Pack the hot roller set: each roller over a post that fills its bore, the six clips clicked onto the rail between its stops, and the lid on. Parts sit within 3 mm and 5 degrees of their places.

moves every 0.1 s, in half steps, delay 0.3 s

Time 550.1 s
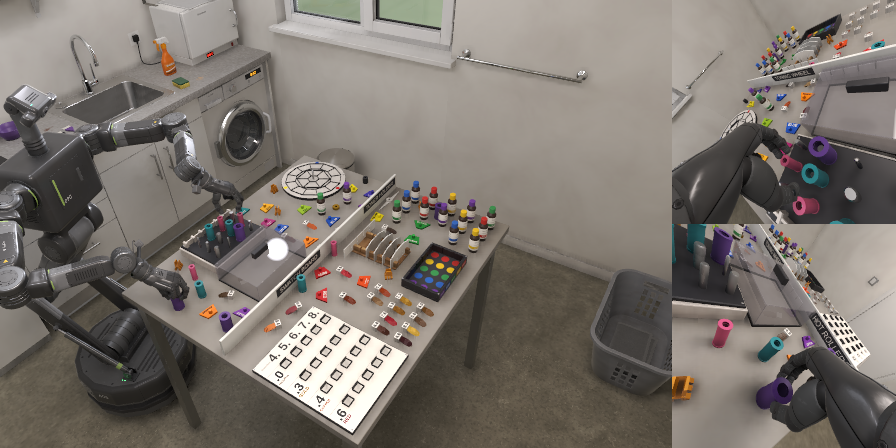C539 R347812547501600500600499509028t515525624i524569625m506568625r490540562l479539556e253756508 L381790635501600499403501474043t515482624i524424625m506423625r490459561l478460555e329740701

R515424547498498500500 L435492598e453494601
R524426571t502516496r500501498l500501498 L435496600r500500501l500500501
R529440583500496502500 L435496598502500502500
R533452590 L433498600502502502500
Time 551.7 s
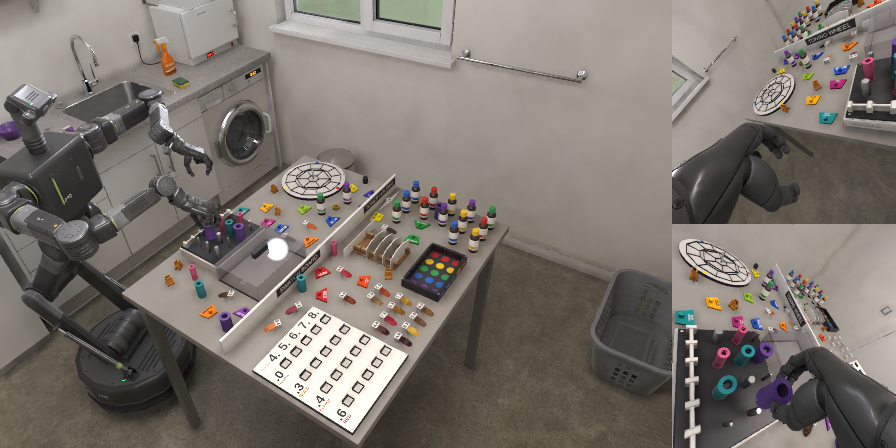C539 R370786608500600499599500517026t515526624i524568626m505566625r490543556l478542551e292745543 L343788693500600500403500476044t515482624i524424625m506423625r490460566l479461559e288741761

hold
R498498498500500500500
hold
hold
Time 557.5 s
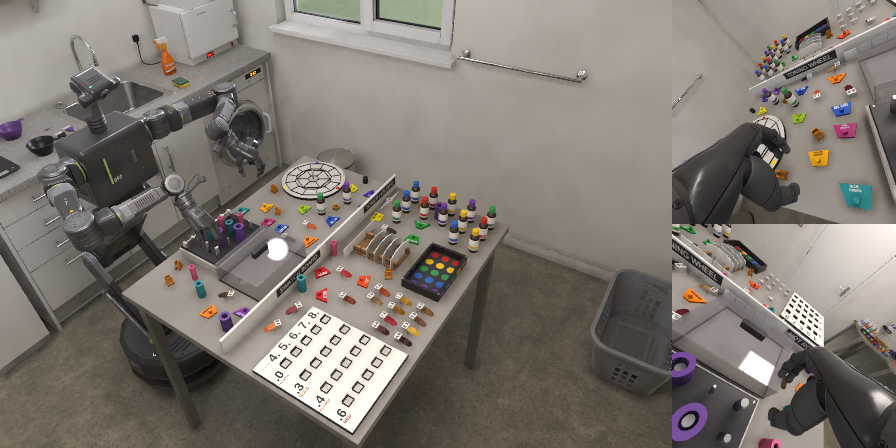C539 R378787587500600499577499436044t514517624i523576626m506576625r490540566l478539559e294745556 L404788685500600499401500512044t515482624i524424625m506423625r490460566l479461559e377741767

B533553445
B530550449
B527546453
B523539460
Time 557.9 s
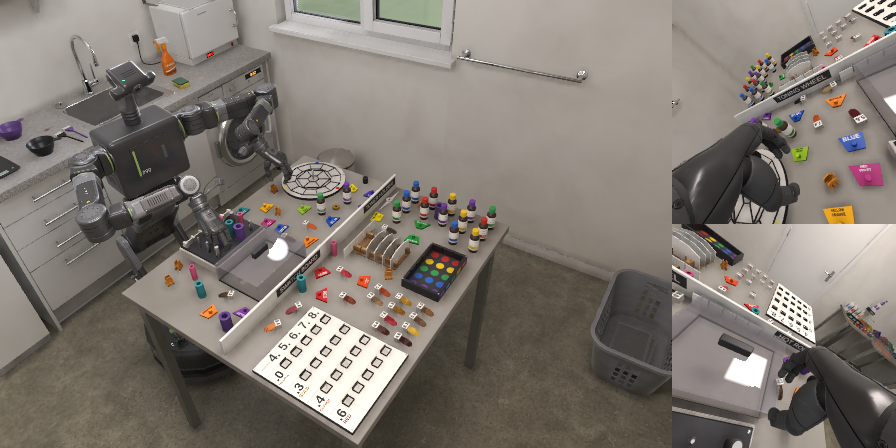C539 R388788581500600499564500423044t514517624i523576626m506576625r490540566l478539559e300745565 L432788672500600500404500529044t515482624i524424625m506423625r490460566l479461559e419741758

B520533466
B516527473
B511519480
B507512487
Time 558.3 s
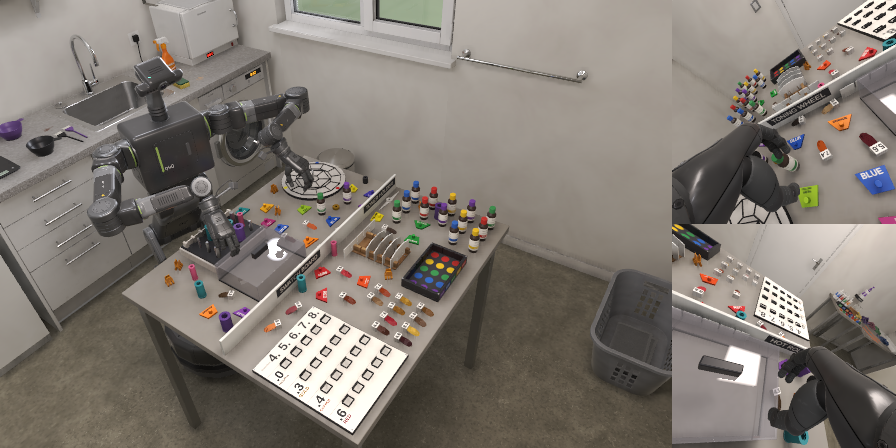C539 R395788575500600499554500416044t514517624i523576626m506576625r490540566l478539559e305745571 L449788661500600500409500541044t515482624i524424625m506423625r490460566l479461559e448741747

hold
hold
B500500500
E493510
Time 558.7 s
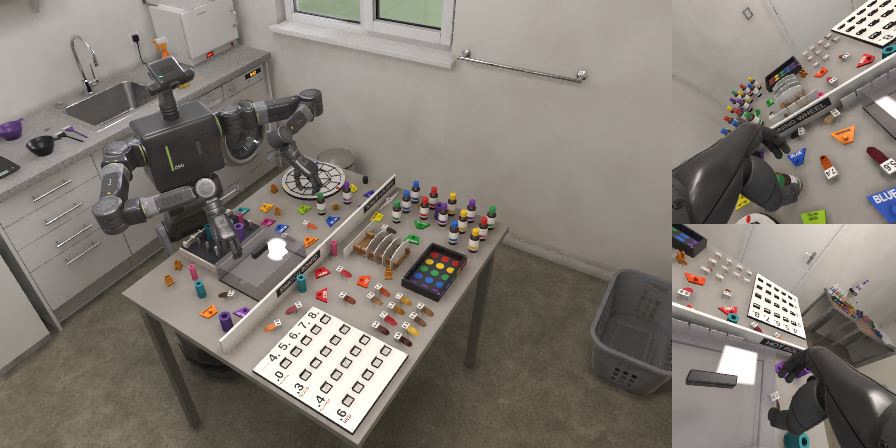C539 R397788573500600499550500414044t514517624i523576626m506576625r490540566l478539559e306745573 L455788656500600500411500545044t515482624i524424625m506423625r490460566l479461559e458741743

E478533
E461556
E454566
E464553
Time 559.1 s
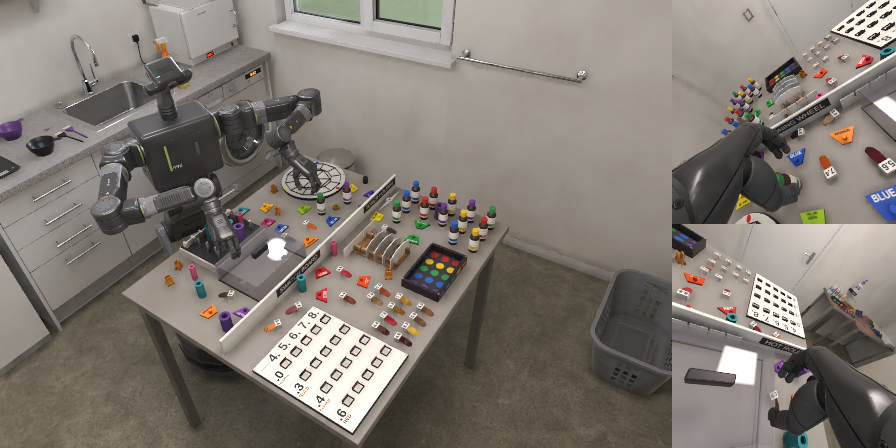C539 R396787573500600499550499414044t514517624i523576626m506576625r490540566l478539559e307745573 L454788656500600500411500545044t515482624i524424625m506423625r490460566l479461559e457741743

hold
hold
hold
hold
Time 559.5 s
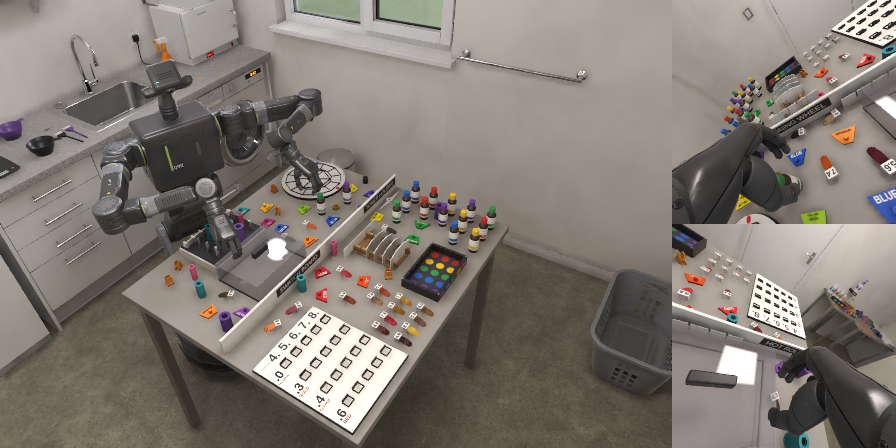C539 R396788573500600499550500414044t514517624i523576626m506576625r490540566l478539559e307745573 L455788656500600500411500545044t515482624i524424625m506423625r490460566l479461559e457741743

hold
hold
R476506503500508500500t501501500i500498500m500499500 L506502477500484500500t500499500i500501500m500501500
R454516507500518500500t501502500 L517508458500470500500
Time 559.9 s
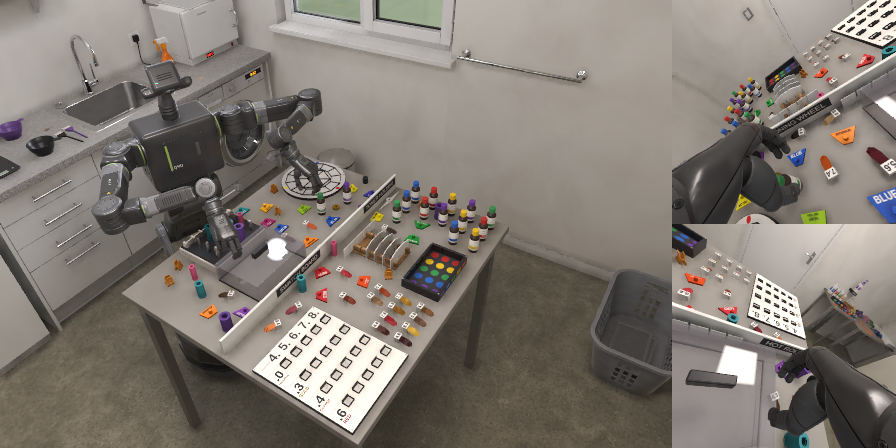C539 R396788573500600499551500414044t514517624i523576626m506576625r490540566l478539559e307745573 L455788656500600500411500545044t515482624i524424625m506423625r490460566l479461559e457741743

R434526511500526500500t501508499i500496499m500496499r500500499l501500499 L521512444500462500500t501493499i499504499m500503499r500499498l500499499
R424532511500530500500t500501500i500499500m500499500r500501500l501500500 L524514444500460500500t500500501i500501500m500501500r500499500l500499500
R417534515500532500500t500506499i500496499m500497499r500500499l500500499 L524514444501458498500t500495500i500503500m500503500r500500499
R414534516500534500500t499499500i501500500m500499500r500500501l500500501 L523514445501460498500t500501501i500501501m500501501r500500501
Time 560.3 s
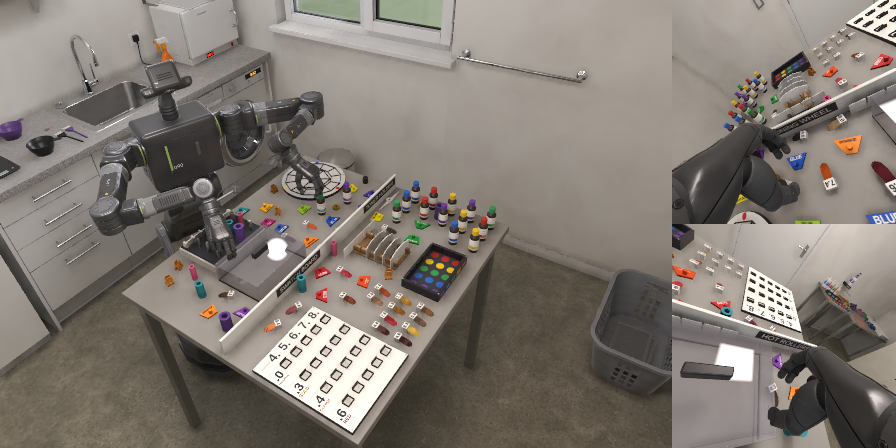C539 R389791575500600499541499409040t515519624i523574625m506575625r490540566l479539559e303747572 L458790649499600499404500529041t515480624i524425625m506425625r490460566l479461559e461741731

R414534516500534500500t500505500i500498500m500498500r499500500l500501500e461502497 L523512445500460500500t500495499i500502500m500502500r500501500e500502415
R417534515500534500500t500498501i500501501m500500501r500500501l500500501e462484495 L525512447498460499500t500501500i500501500
R420530513502532501500e466474496 L526512445499460497500i500500499
R426528512502530501500i500501500e472474498 L524516444501460498500i500499500
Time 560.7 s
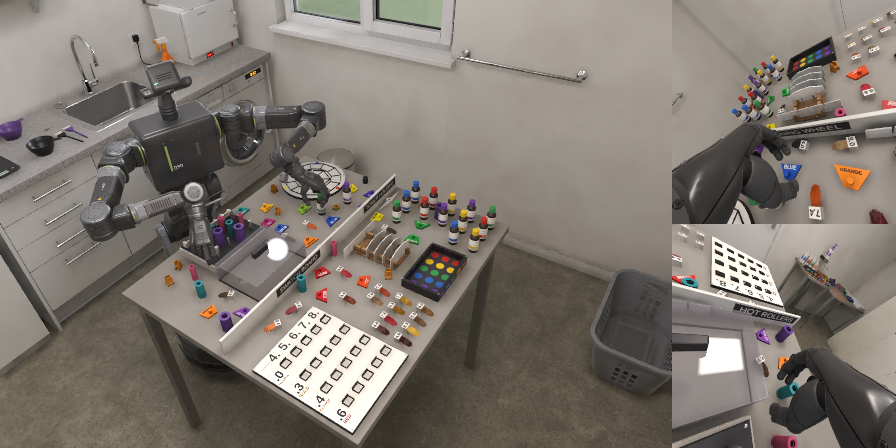C539 R374797577500600499521499402035t515522624i524572625m506573625r490540566l479539559e296750571 L463793639500600500400500503036t515478624i524427626m506427625r490460566l478460559e462743717

R439522511502524501500e481472499 L524516444500460500500
R454518510500518500500e488476499 L523516445500460500500t500501500e478502419
R474510506500510500500 L525518447500460500500e474494419
L526514445498460499500e468498417
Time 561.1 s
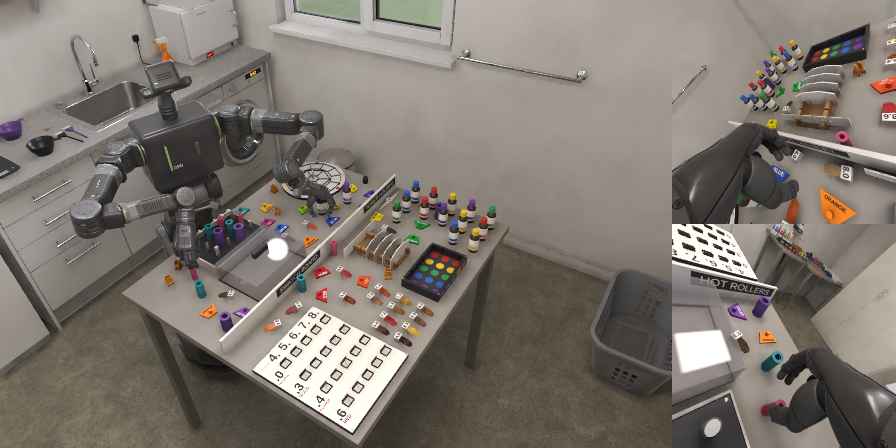C539 R358804580500600499499499400036t515521625i524573626m506573625r490540566l478539560e289746571 L469796627500600500403500474036t515478624i524427625m506427625r490460566l478460559e460744700

L526518445498460499500e460510417
L525520447499460497500
L523526453499464497500
L519526462498472499500
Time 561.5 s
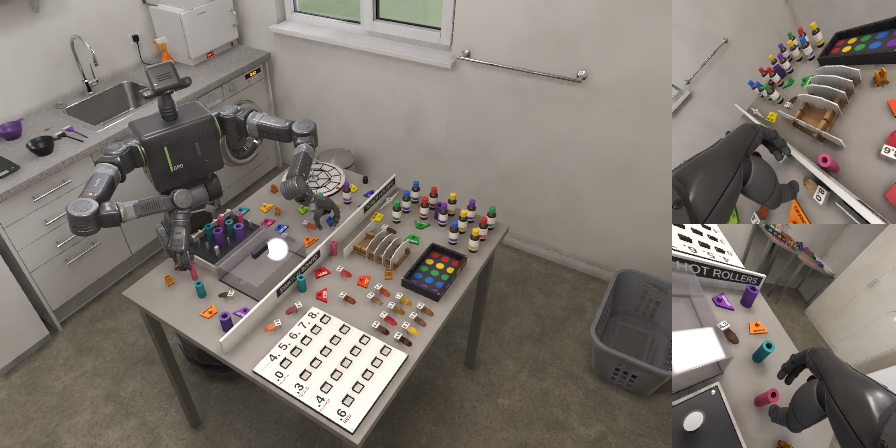C539 R353806580500600499492499400037t515521625i524573625m506573625r490540566l478539560e287743571 L474800615499600500415499448037t515479624i524427625m506427625r490460566l478460559e455744683

L511514481498484499500
hold
L501498503
L501498503500500500500
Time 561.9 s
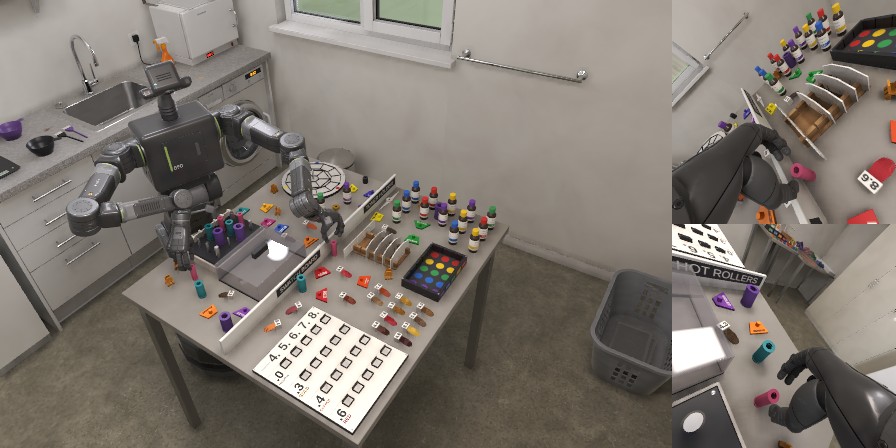C539 R354806580500600499492499400037t515521625i524573625m506573625r490540566l478539560e287743571 L478806605500600500430500429037t515479624i524427625m506427625r490460566l478460559e443748664

hold
hold
hold
hold
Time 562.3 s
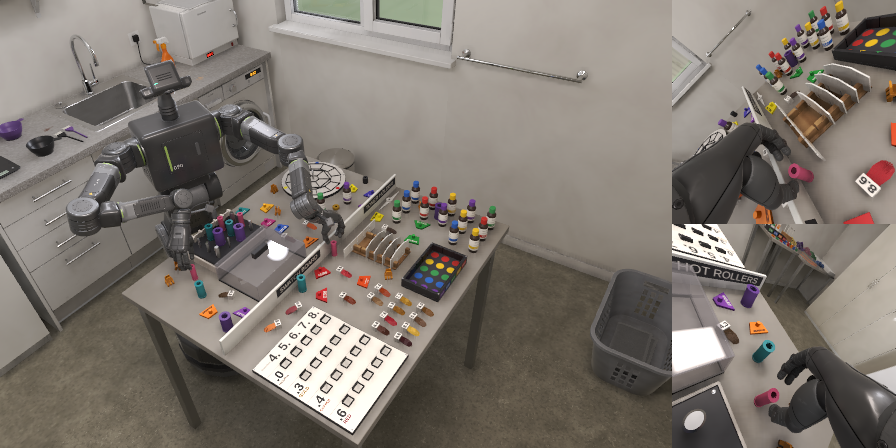C539 R354806581500600499492499400037t515521625i524573625m506573625r490540566l478539560e287743571 L479806605500600500430500428037t515479624i524427625m506427625r490460566l478460559e443748664

hold
R501498503
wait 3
R499506504t500507500i500495500m500494500
R499516504500502500500t500512500i500489500m500488500
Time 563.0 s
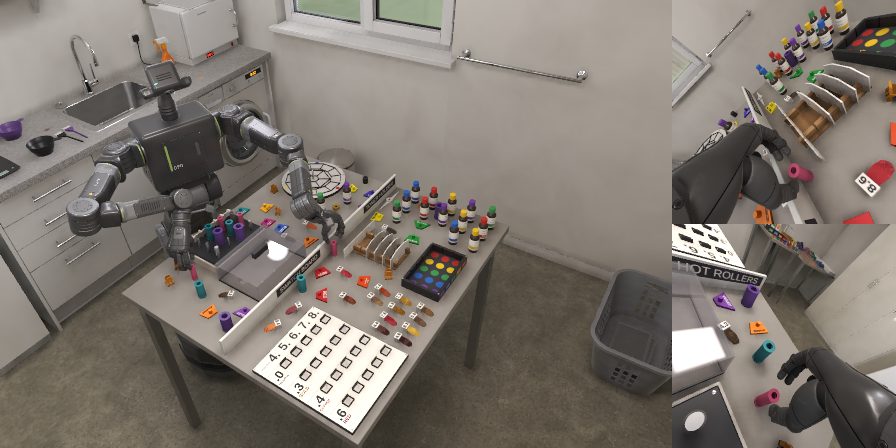C539 R354806581500600499492499400037t515521625i524573625m506573625r490540566l478539560e287743571 L479806605500600500430500428037t515479624i524427625m506427625r490460566l478460559e443748664

R499530504t500513500i500488500m500488500
R499534502t500508500i500491500m500495500
R499524502t500505498i500498499m500497498r500500499l500500499
Rt501511496i499497498m500495497r500500497l501500498
Rt501516494i499495498m499492497l501500497
